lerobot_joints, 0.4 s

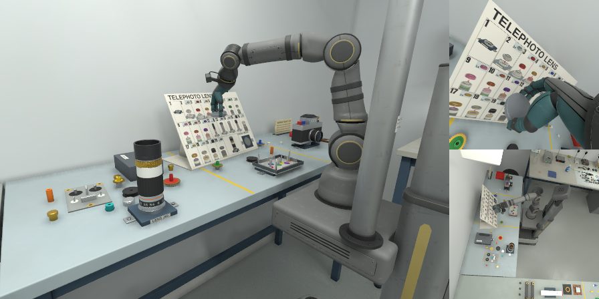R joints -27 4 0 93 -31 60 59, 488 141 201, 0 0 -100, 93 -36 0, 51, tips 12 7 105, 20 71 105, 6 71 105. Torso joints 462. Base. Camera -222 712 314, 73 -63 -27, -65 -76 2
{"j1.pos": -27.3, "j2.pos": 4.0, "j3.pos": -0.1, "j4.pos": 92.9, "j5.pos": -31.3, "j6.pos": 60.5, "j7.pos": 58.5, "grip.pos": 63, "thumb_x.pos": 12.3, "thumb_y.pos": 7.5, "thumb_z.pos": 104.6, "index_x.pos": 20.2, "index_y.pos": 70.8, "index_z.pos": 105.2, "middle_x.pos": 5.5, "middle_y.pos": 71.5, "middle_z.pos": 104.9, "t1.pos": 462.4, "forward.pos": 0.0, "left.pos": 0.0, "turn_left.pos": 0.0}

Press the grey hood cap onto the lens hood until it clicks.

{"j1.pos": -35.1, "j2.pos": 4.2, "j3.pos": 7.6, "j4.pos": 92.1, "j5.pos": -32.0, "j6.pos": 61.6, "j7.pos": 59.3, "grip.pos": 45, "thumb_x.pos": 17.3, "thumb_y.pos": 54.1, "thumb_z.pos": 87.6, "index_x.pos": 17.5, "index_y.pos": 43.9, "index_z.pos": 99.2, "middle_x.pos": 5.1, "middle_y.pos": 48.1, "middle_z.pos": 98.4, "t1.pos": 462.4, "forward.pos": 0.0, "left.pos": -0.1, "turn_left.pos": 0.0}
